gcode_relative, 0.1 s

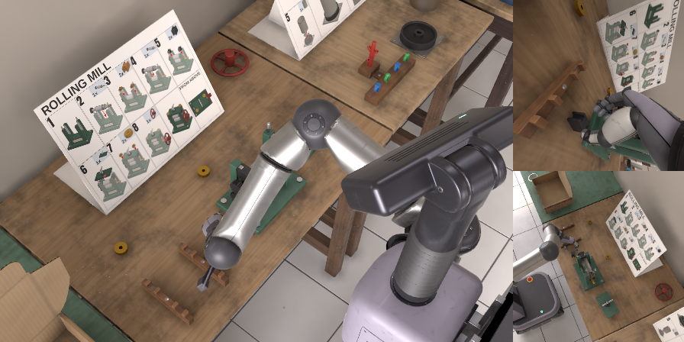R 455 -28 56, -12 -43 -89, 97 -26 0, 36, tips 13 15 104, 17 64 106, 4 64 105, -10 64 102. Base. Camera -21 465 1241, 37 -46 -81, -78 -62 0

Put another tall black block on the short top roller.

G91 G1 X-0.9 Y-3.5 Z-6.5 A0.0 B0.0 C0.0 S35.8
